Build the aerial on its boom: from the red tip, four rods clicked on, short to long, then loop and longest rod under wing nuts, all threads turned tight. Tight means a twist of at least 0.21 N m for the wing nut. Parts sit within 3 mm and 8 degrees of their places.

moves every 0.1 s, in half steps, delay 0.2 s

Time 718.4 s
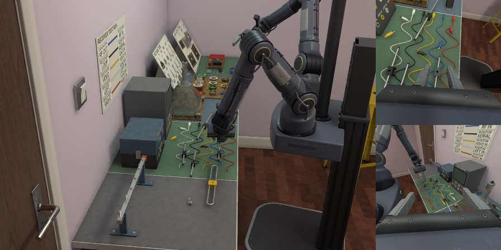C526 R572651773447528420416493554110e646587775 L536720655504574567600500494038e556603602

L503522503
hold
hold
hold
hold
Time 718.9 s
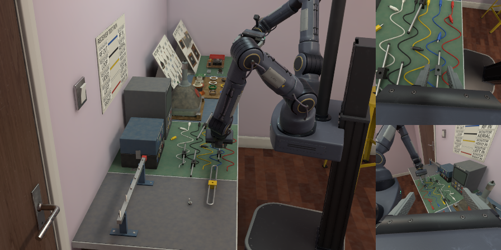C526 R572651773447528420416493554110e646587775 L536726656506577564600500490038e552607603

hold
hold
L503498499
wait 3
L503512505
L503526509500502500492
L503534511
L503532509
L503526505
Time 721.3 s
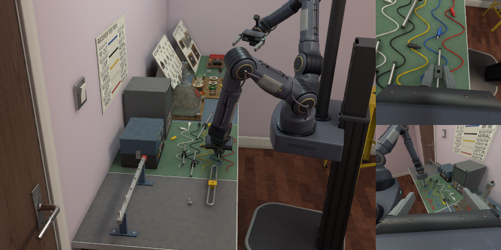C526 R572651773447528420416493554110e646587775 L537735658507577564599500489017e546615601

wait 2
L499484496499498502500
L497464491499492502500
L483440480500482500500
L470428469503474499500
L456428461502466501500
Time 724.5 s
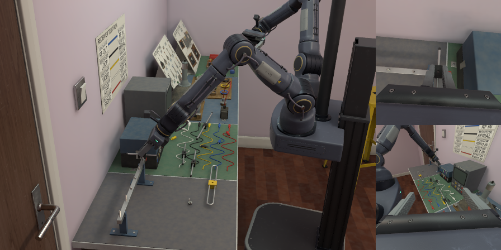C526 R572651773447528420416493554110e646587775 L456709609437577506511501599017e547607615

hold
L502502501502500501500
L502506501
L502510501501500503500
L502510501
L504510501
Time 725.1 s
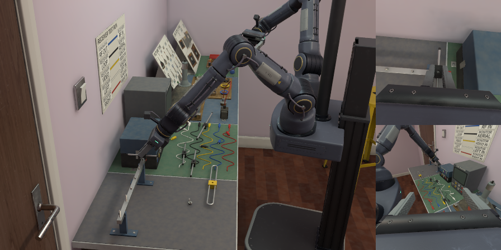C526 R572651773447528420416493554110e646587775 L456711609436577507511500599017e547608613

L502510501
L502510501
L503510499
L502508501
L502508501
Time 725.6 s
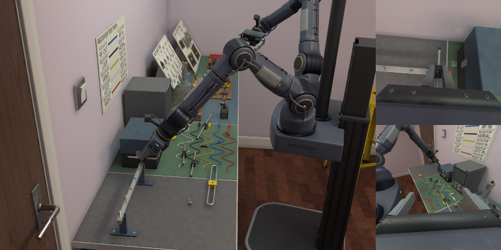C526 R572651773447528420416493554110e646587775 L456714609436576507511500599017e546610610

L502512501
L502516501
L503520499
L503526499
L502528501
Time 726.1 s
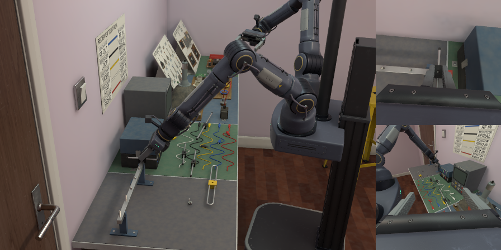C526 R572651773447528420416493554110e646587775 L456714609435576507511500599017e546611607

L501500498501500498500
L502500501
hold
hold
hold
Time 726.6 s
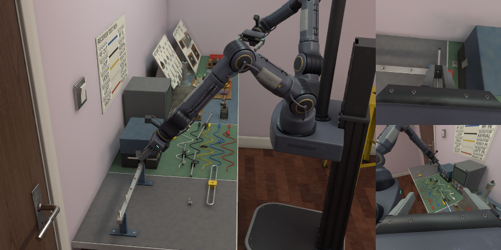C526 R571651773447528420416493554110e646587775 L456714609435576507511500599017e546611608

hold
L502496501501500498500
L502494501
L502492501
hold
hold
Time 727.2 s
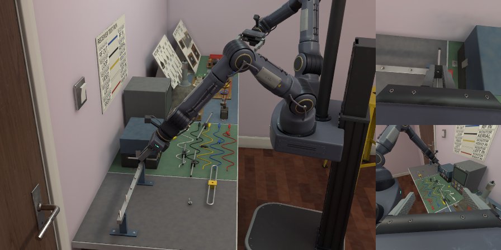C526 R572651773447528420416493554110e646587775 L456714609436576507511500599017e546610609

L502498501
hold
hold
hold
hold
hold
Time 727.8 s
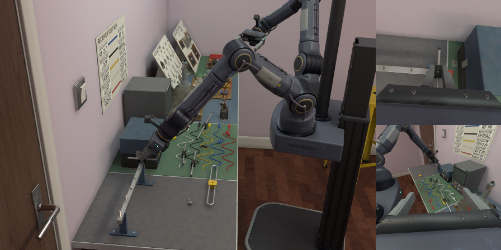C526 R572651773447528420416493554110e646587775 L456714609436576507511500599017e546610610

hold
hold
L502498501500500500513
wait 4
L504490499
L506472500500502500500
L510446503499504502500
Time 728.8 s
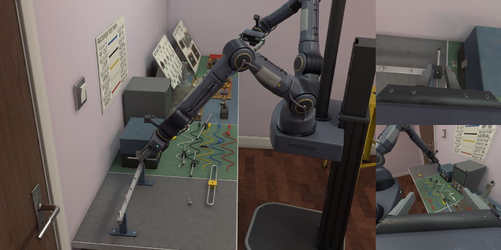C526 R572651773447528420416493554110e646587775 L456714609436576507511500599030e546610610

L512426508501506503500
L515410519501512503500
L516406535501520504505
L516406547501528509500
L518406556503532509508
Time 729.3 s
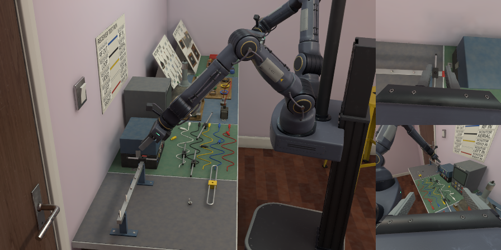C526 R572651773447528420416493554110e646587775 L458699611435575511516500599030e552601616

L518410561503532509500
L520408563505530510500
L521412559505526510500
L520416555505524510500
L516432543506522508500
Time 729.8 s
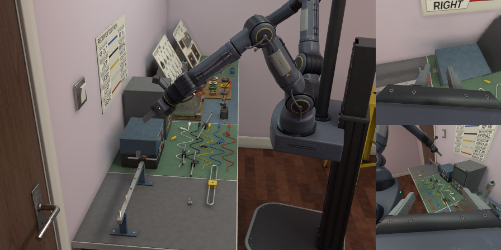C526 R572651773447528420416493554110e646587775 L463674627434569531543500590038e567589616

L508454528504516506500
L504474514503510503500
hold
hold
hold
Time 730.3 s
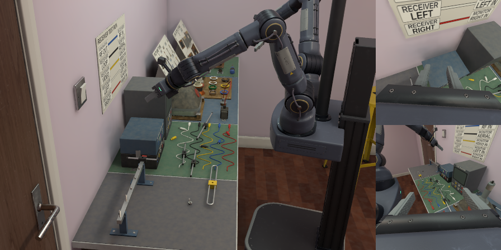C526 R572651773447528420416493554110e646587775 L466661635436564542555500583038e572586616

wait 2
B502497496
B508488484
B515476468
B522464452
B527454440
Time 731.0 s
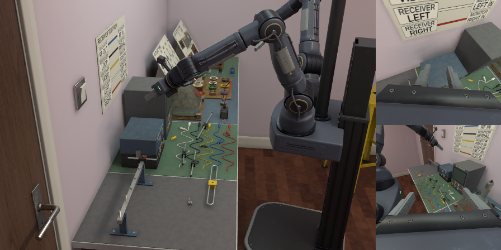C526 R574650777444529422417493556110e649587780 L464661642437564545557499582038e568586624

B531447431
B532445428
B532444426
B531447430
B528453437
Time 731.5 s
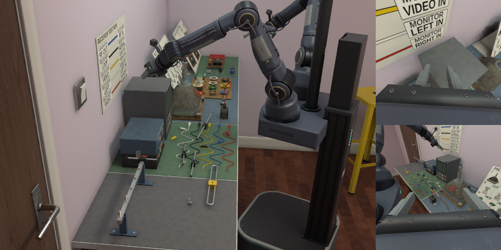C526 R594651820428528436432493573110e669587805 L456661713449564557574499567038e553586672

B523462449
B516473465
B509485480
hold
hold
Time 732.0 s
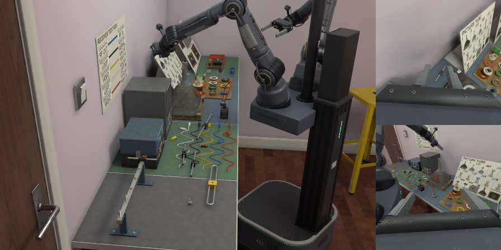C526 R616651848418528450446493584110e684587817 L462661767460564565585500553038e550586704

hold
hold
hold
hold
hold
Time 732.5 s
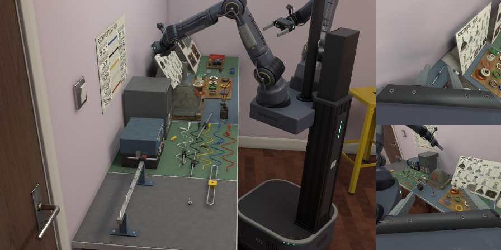C526 R618651849418528451447493585110e686587818 L462661770461564566586500552038e550586707

L502510501496504499500
L503526505493508496500
L505552516489514494500
L507574523485518493500
L509590530483520493500
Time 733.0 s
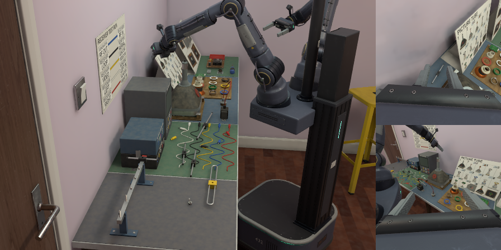C526 R618651849418528451447493585110e685587818 L463667771466568565588500547038e547588709

L512598529483520493500
L510604526482522492500
L505604523481522494500
L495602522480524496500
L487600521478526495500
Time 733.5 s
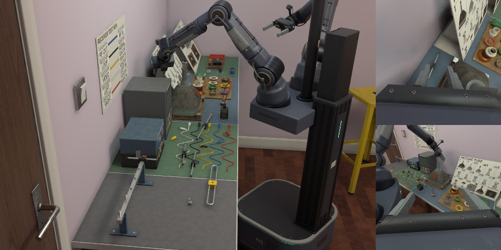C526 R617651849418528451447493585110e685587818 L464692779482580558595500530038e534600722

L474598523478526497500
L467596525480526498500
L467588525482522498500
L474578523485518499500
L484558518492510499500
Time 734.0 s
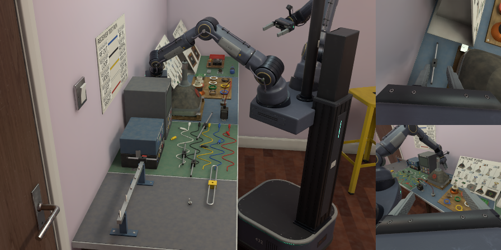C526 R617651849418528451447493585110e685587818 L459715785496589546600500509038e524618734

L493540510496506501500
L498518506
hold
hold
hold
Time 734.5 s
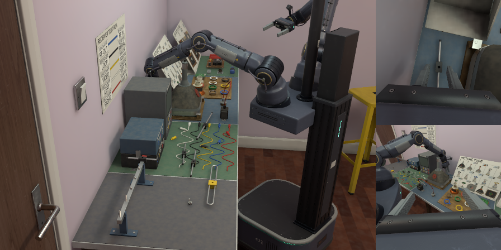C526 R618651849418528451447493585110e685587818 L455727788499591540600500502038e519634741

hold
L503510503500498500500
L504524506500496500492
L504534508
L503532505502496501500
L503524503
L502514501
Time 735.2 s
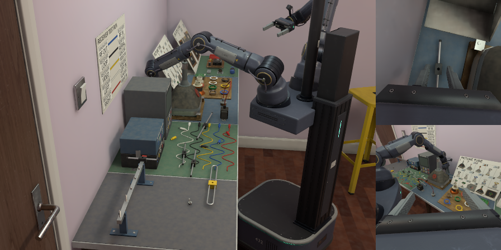C526 R617651849418528451447493585110e685587818 L456732790499591540600500504038e519637742

L503508499
hold
L501498498
hold
L501498498500500500470
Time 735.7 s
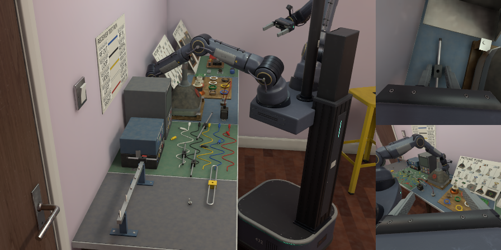C526 R617651849418528451447493585110e685587818 L456735790498591541600500505030e519639742

L501500498
hold
hold
hold
hold
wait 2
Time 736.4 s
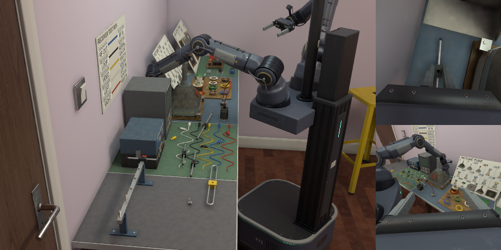C526 R617651849418528451447493585110e685587818 L456735790498591541600500505017e518639742

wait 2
L502482494
L504464489500498500500
L507436483504494501500
L513418479506490500500
L520402477508484501500
L526396477512478502500
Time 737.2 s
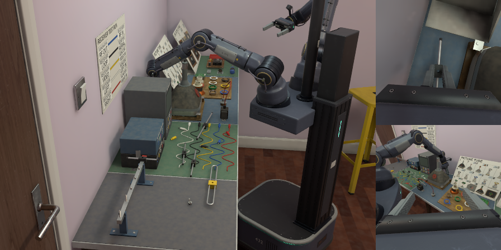C526 R617651849418528451447493584110e685587818 L457724787496590543600500509017e521628739

L532396479514472502500
L533396481516468503500
L528396480516466503500
L520394477515468505500
L514392477515468507500
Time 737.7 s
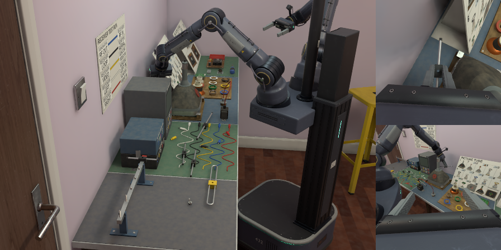C526 R618651849418528451447493584110e685587818 L464698782482584551594500533017e534603728

L511394478511468506500
L512392481507470504500
L518390485505472504500
L524402491505474504500
L527412494503474503500
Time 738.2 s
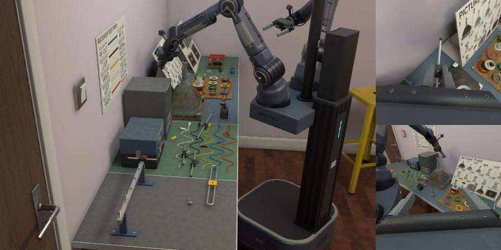C526 R617651849418528451447493584110e685587818 L467673777465578551583501556017e548589721

L523436495503478503500
L514462496504484501500
hold
L501494498
hold
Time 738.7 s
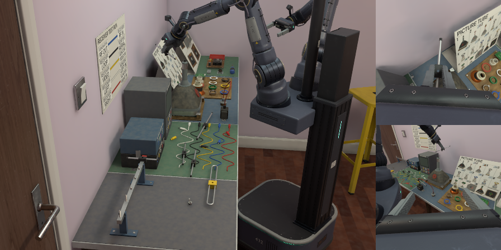C526 R618651849418528451447493585110e685587818 L472656776454576546571500570017e564580718

hold
hold
B496505501
B490514504
B483526507
B476535510
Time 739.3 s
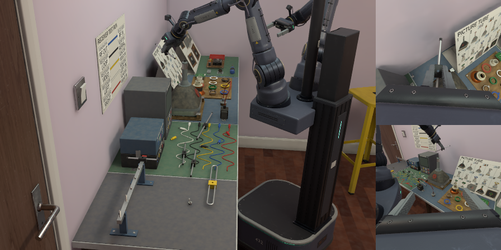C526 R617651848418528450447493584110e685587818 L472656775454576546571500571017e564580717

B470544513
B466549514
B462554516
B461555516
B462555516
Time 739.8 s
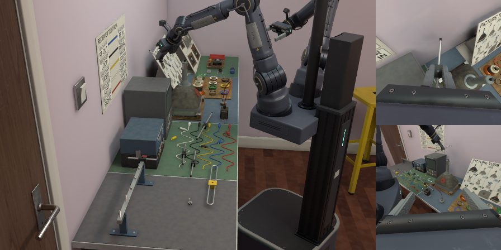C526 R607651818420528447443493582110e676587791 L465656738452576544567500574017e560580684

B464552515
B467547514
B470543512
B477533510
B484523507
